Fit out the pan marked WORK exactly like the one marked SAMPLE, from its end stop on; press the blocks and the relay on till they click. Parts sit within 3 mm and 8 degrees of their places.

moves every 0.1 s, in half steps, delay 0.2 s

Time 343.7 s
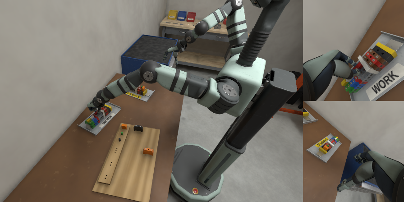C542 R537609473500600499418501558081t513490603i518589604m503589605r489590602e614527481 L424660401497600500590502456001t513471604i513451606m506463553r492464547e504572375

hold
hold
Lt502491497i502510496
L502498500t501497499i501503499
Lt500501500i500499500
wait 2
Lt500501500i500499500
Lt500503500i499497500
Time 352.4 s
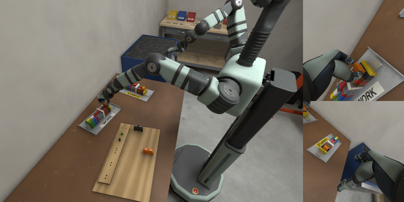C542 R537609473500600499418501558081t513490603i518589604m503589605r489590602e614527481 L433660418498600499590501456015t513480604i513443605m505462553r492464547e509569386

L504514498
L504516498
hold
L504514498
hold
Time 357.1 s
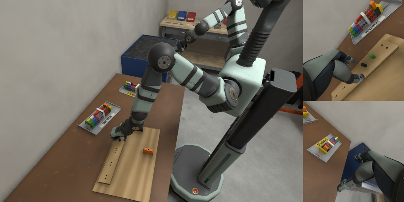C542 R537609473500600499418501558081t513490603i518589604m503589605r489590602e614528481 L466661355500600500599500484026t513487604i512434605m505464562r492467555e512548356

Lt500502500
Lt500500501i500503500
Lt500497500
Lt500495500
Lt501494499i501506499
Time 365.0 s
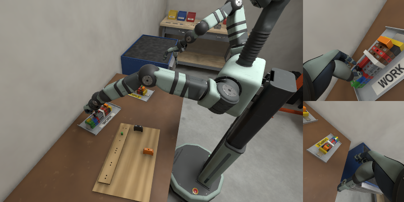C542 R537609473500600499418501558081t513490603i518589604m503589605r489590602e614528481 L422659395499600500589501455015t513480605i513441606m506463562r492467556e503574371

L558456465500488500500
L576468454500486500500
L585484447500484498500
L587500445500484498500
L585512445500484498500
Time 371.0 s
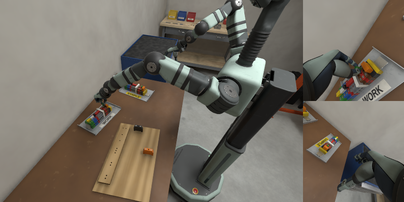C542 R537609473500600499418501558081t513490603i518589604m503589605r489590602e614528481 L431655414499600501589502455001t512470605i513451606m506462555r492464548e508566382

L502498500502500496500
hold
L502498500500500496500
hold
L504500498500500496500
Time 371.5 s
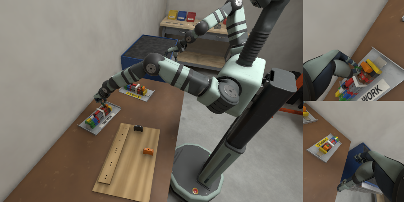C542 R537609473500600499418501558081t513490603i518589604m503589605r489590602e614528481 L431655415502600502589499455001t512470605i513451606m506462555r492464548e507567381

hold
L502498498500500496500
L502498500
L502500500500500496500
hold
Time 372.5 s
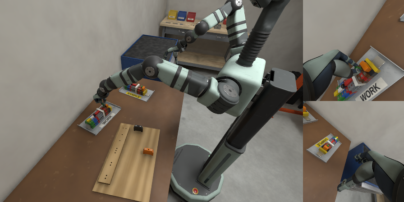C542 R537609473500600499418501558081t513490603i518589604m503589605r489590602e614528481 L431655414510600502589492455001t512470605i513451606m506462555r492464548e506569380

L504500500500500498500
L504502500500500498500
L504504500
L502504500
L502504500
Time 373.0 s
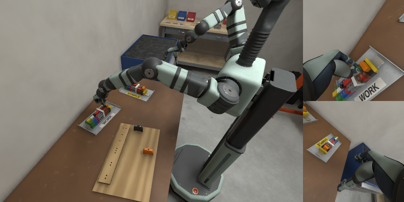C542 R537609473500600499418501558081t513490603i518589604m503589605r489590602e614528481 L431656415512599502589490455001t512470605i513451606m506462555r492464548e506571379

L504506498
L504508498
L504498500
hold
hold
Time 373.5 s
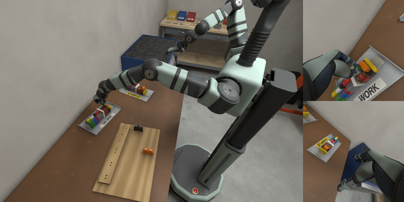C542 R538608473500600499418501558081t513490603i518589604m503589605r489590602e614528481 L431657415512599502589491455001t512470605i513451605m506462555r492464548e505572379

hold
hold
hold
hold
L504496500
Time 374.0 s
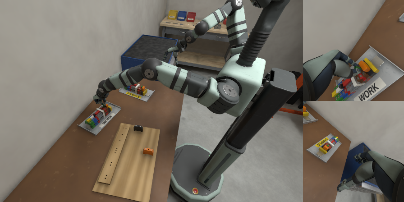C542 R537609473500600499418501558081t513490603i518589604m503589605r489590602e614528481 L431657415512599502589490455001t512470605i513451605m506462555r492464548e506572379

hold
L506496498
hold
L506498500
L504498500
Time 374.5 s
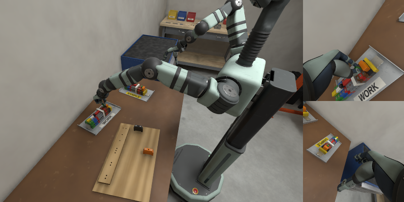C542 R537609473500600499418501558081t513490603i518589604m503589605r489590602e614528481 L432657414512599502589490455001t512470605i513451605m506462555r492464548e506571379

hold
L502500500
hold
L500500500
hold
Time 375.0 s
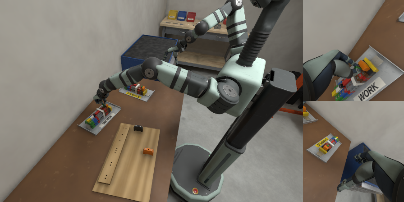C542 R537609473500600499418501558081t513490603i518589604m503589605r489590602e614528481 L432657415512599502589490455001t512470605i513451605m506462555r492464548e506571379

L502500502
hold
L504500500
L504502498
L504502498
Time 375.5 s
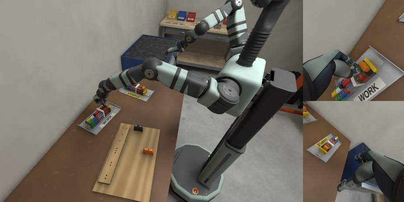C542 R537609473500600499418501558081t513490603i518589604m503589605r489590602e614528481 L431657415512599502589490455001t512470605i513451605m506462555r492464548e506572379

hold
L504506500
L502510500500500498500
L502498500500500500500
L504496498500500500500
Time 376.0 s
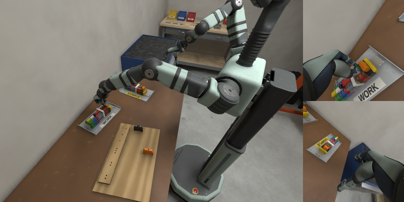C542 R537609473500600499418501558081t513490603i518589604m503589605r489590602e614528481 L432657415512599502589490455001t512470605i513451605m506462555r492464548e506572379

hold
hold
hold
hold
L502492498500500498500
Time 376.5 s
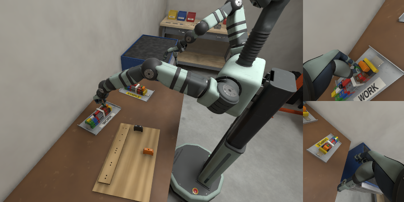C542 R537609473500600499418501558081t513490603i518589604m503589605r489590602e614528481 L432657415512599502589490455001t512470605i513451605m506462555r492464548e506572379

L502486498500500496500
L502486500
hold
hold
hold
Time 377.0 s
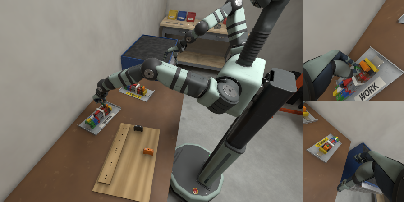C542 R537609473500600499418501558081t513490603i518589604m503589605r489590602e614528481 L431655414514599502588488455001t512470605i513451605m506462555r492464548e505571379

L504500500
L502504502
L502508502
L504506502i501508498
L504506500
L504504500
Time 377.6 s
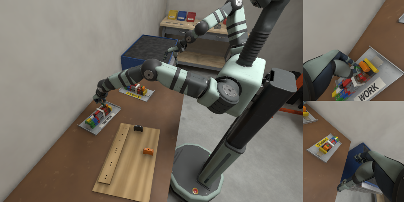C542 R537609473500600499418501558081t513490603i518589604m503589605r489590602e614528481 L431656415514599502588488455001t512470605i513451605m506462555r492464548e505572379

L504506498
L504508498502500500500
L502498500500500500500
L504498500500500500500
hold
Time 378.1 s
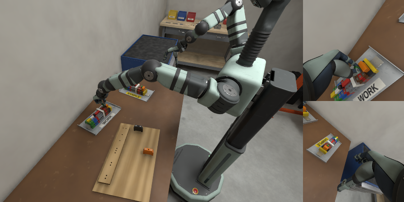C542 R538608473500600499418501558081t513490603i518589604m503589605r489590602e614528481 L431657415514599503588489455001t513470605i513451606m506462554r492464548e505573379

hold
hold
hold
hold
L502500498502500500500
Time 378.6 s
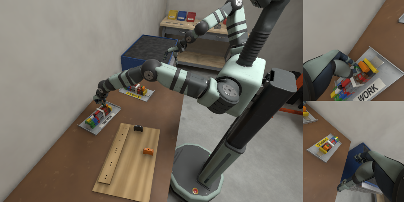C542 R537609473500600499418501558081t513490603i518589604m503589605r489590602e614528481 L431657415514599503588489455001t513470605i513451606m506462554r492464548e505573379

L500500496
hold
L502500500498500502500
hold
L504500502498500504500
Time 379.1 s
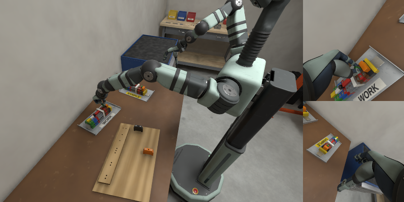C542 R537609473500600499418501558081t513490603i518589604m503589605r489590602e614528481 L431657415514599504588489455001t513470605i513451606m506462554r492464548e505573378

L504500500498500504500
L504498500498500504500
L504500500496500504500
hold
L504500500498500502500
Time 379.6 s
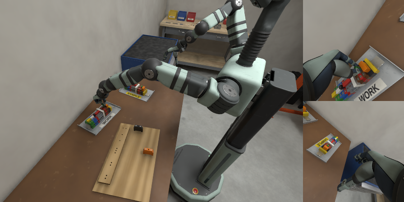C542 R537609473500600499418501558081t513490603i518589604m503589605r489590602e614528481 L431657415511599502589491455001t513470605i513451606m506462554r492464548e506572379

L504500500498500504500
L504500502498500504500
L504498502498500504500
hold
L504500500498500502500
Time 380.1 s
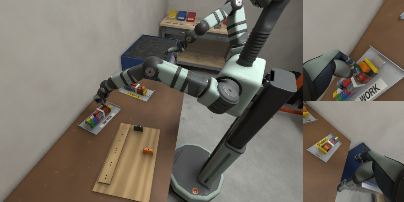C542 R537609473500600499418501558081t513490603i518589604m503589605r489590602e614528481 L431657415508600500589493455001t513470605i513451606m506462554r492464548e506571381

L504500500496500504500
hold
L504500502498500504500
L504500500498500504500
L504500500498500504500
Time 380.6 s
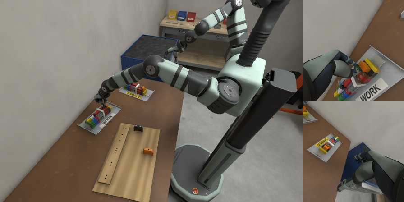C542 R537609473500600499418501558081t513490603i518589604m503589605r489590602e614528481 L431657415505600498589494455001t513470605i513451606m506462554r492464548e507570382

L504500500498500504500
L504500500498500502500
L504500502498500502500
L504500502498500504500
L504498500498500504500
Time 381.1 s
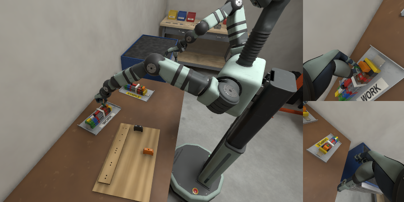C542 R537609473500600499418501558081t513490603i518589604m503589605r489590602e614528481 L432657415502600496589496455001t513470605i513451606m506462554r492464548e508569384

L504498500496500504500
hold
L504500500498500502500
L504500500498500504500
L504498502498500504500
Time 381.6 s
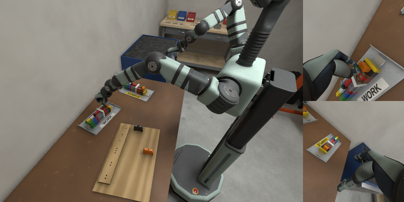C542 R537609473500600499418501558081t513490603i518589604m503589605r489590602e614528481 L432657415499600494589498455001t513470605i513451606m506462554r492464548e509568386

L504498502498500504500
hold
L504500500498500502500
L504500500496500504500
hold
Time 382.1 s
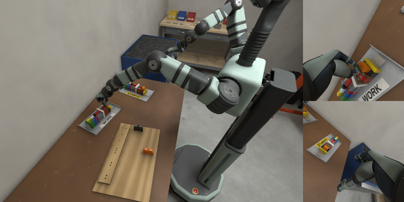C542 R537609473500600499418501558081t513490603i518589604m503589605r489590602e614528481 L432657416496600492589500455001t512470605i513451606m506462554r492464548e510567387

L504500502498500502500
L504502500498500502500
hold
hold
Lt501493498i501508498
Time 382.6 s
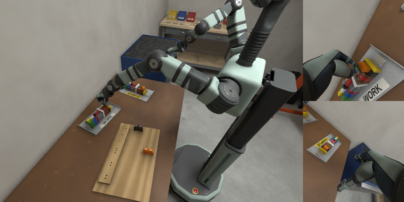C542 R537609473500600499418501558081t513490603i518589604m503589605r489590602e614528481 L432657416494599490589501455000t512470605i513451606m506462554r492464548e511567389

L502500500t500497499i500503499
Lt500501500i500500499
Li500499500
Lt500501500
Li500499500
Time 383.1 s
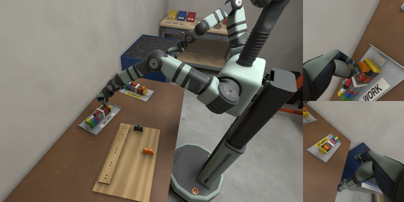C542 R537609473500600499418501558081t513490603i518589604m503589605r489590602e614528481 L432657416494599490589501455002t512471605i513450606m506462555r492464548e511567389

Lt501502500i500498500
Lt500506499i499493499m500500501r500501501
Lt500508500i499490499m500499503r500501504
Lt500507500m500501505r500501505
Li500497500r500501505
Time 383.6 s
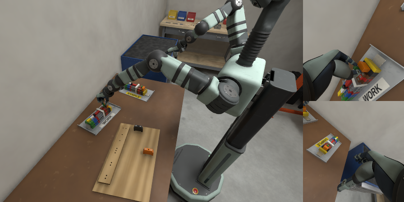C542 R537609473500600499418501558081t513490603i518589604m503589605r489590602e614528481 L432657416494599490589501455008t512475604i513446606m506462555r492465549e511567389

Lm500500502
Lm500500502r500500502
Li500501500
hold
Lm500500502
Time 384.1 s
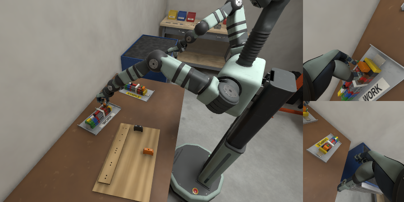C542 R537609473500600499418501558081t513490603i518589604m503589605r489590602e614528481 L432657416494599490589501455016t512480605i513440605m506463560r492466555e511567389

hold
hold
hold
hold
L502482498
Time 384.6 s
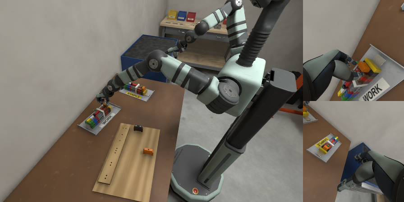C542 R537609473500600499418501558081t513490603i518589604m503589605r489590602e614528481 L432657416494599490589501455016t512480605i513441605m506463562r492466555e511567389

L500464498
L489458491504504500500
L477462483506508496500
L458472472510514493500
L448482467512518491500
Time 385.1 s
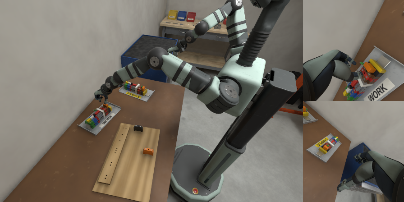C542 R537609473500600499418501558081t513490603i518589604m503589605r489590602e614528481 L431652415494599491589501454016t512480605i513441605m506463562r492466555e511564387

L452490466510516491500
L467492476508512496500
L485494487
L500494496502502500500
hold
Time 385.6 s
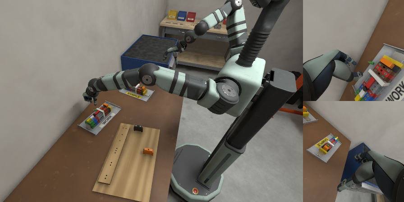C542 R537609473501600499418501558081t513490603i518589604m503589605r489590602e614528481 L419647408500600499582500443016t512480605i513441605m506463562r492466555e503574374

hold
hold
hold
hold
L506498500
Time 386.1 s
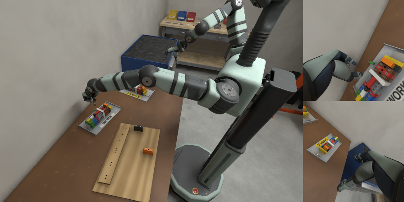C542 R537609473500600499418501558081t513490603i518589604m503589605r489590602e614528481 L419647408500600500582500442016t512480605i513441605m506463562r492466555e503576372

hold
hold
hold
L504498498
L504498496 B500500499
L504498494 B500500498
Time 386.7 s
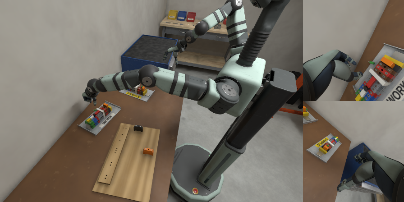C542 R537609473500600499418501558081t513490603i518589604m503589605r489590602e614528481 L419647407500600500582500442016t512480605i513441605m506463562r492466555e503576372

L505496490500498500500 B500501496
L505496486 B500501494
L505498482500496500500 B500502493
L505498478500496500500 B500502492
L504496476500496500500 B500502490
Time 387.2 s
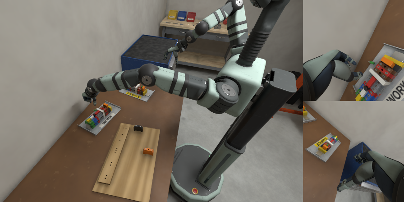C542 R538609474500600499419501559081t513490603i518589604m503589605r489590602e615528481 L419647407500600500582500442016t512480605i513441605m506463562r492466555e502574373

L504498472500496500500 B500502488
L503498468500494500500 B500502487
L503496464500494500500 B500503486
L504496461500494500500 B500503484
L505498457500494500500 B500503483
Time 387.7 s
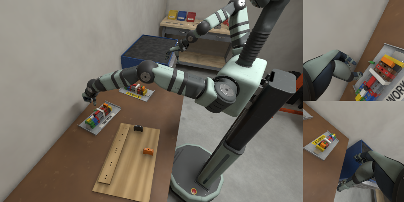C542 R541609476500600499422501562081t513490603i518589604m503589605r489590602e618528480 L419647407500600501582500443016t512480605i513441605m506463562r492466555e501571373

L504498453500492500500 B500503482
L505498453500492502500 B500504481
L505496451498492502500 B500504480
L503498449498492500500 B500504479
L504498446500492500500 B500504478
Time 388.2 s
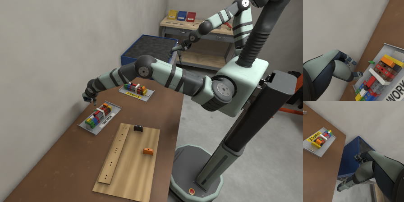C542 R546609480500600499426501567081t513490603i518589604m503589605r489590602e623528479 L419647407500600501582501443016t512480605i513441605m506463562r492466555e499567375

L505496444500490500500 B501504477
L504496442500490500500 B501505477
L503498444500490500500 B500505476
L503500439500490500500 B500505476
L504496439500490500500 B500504476
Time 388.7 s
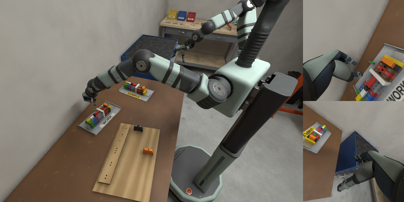C542 R552609484500600499432501573081t513490603i518589604m503589605r489590602e629528476 L419647407500600500582501443016t512480605i513441605m506463562r492466555e497562377

L505496440500490500500 B500504476
L506498439500492500500 B500505475
L505496439500492500500 B500505475
L502498440500490500500 B500505476
L503498441500490500500 B500504476
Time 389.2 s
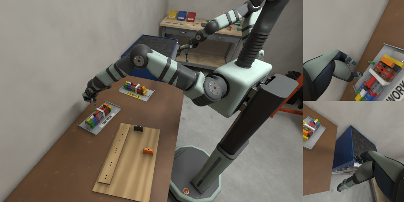C542 R559609488500600499438501579081t513490603i518589604m503589605r489590602e635528473 L419647407500600501582501442016t512480605i513441605m506463562r492466555e494558378

L504496440500490500500 B500504476
L504496444498490501500 B500505476
L503498444498492501500 B500505477
L502498444500492500500 B500504478
L502498445500492500500 B501504479
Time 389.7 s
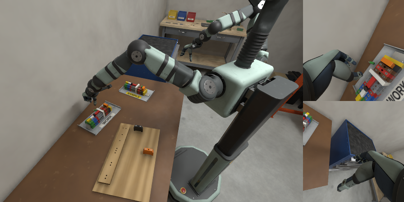C542 R568609491500600499447501585081t513490603i518589604m503589605r489590602e641528469 L419647408500600500582500442016t512480605i513441605m506463562r492466555e492555381

L504496451500492500500 B501504480
L504498452500492500500 B500504480
L505498454500492500500 B500503481
L503496457500492500500 B500503483
L503496459500494500500 B500503484
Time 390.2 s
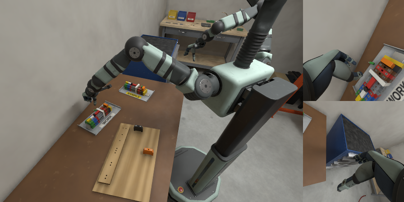C542 R574609493500600499453501588081t513490603i518589604m503589605r489590602e646528466 L419647408500600500582500442016t512480605i513441605m506463562r492466555e490553383

L503498463500494500500 B500503485
L502498466500494500500 B500503486
L502498470500496500500 B500503488
L503498472500496500500 B500502489
L503498476 B500501491
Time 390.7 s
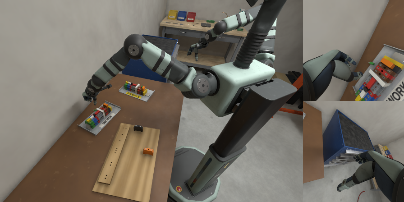C542 R579609494500600499459501591081t513490603i518589604m503589605r489590602e650528463 L419647408500600501582500442016t512480605i513441605m506463562r492466555e489552385

L504496481500498500500 B500501492
L503496486500498500500 B500501494
L502498489500498500500 B500501495
L501498492
L503498493
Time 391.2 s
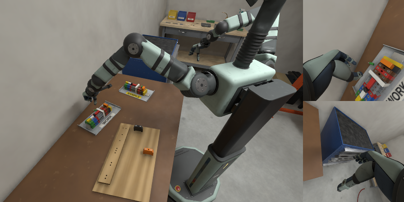C542 R582609495500600499461501592081t513490603i518589604m503589605r489590602e652528461 L419647408500600500581500442016t512480605i513441605m506463562r492466555e488551386

hold
hold
L503498500
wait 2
L501502502500508500500t500498500i500501500
L501506504498516501500t500496500i500504500
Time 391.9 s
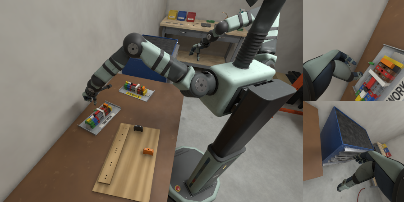C542 R582609495500600499462501592081t513490603i518589604m503589605r489590602e652528461 L419647408500600500581500442016t512480605i513441605m506463562r492466555e488551386

L499512506498524504500t501495499i501504499m500500499
L497514510500530503500t500499500i500501500m499500500
L496516512498534501500t500499500i500501500
L496516512497534502500t500496499i500504499m500500499r500500499
L496518512498534504500t500499500i499500500m500500501r500500501
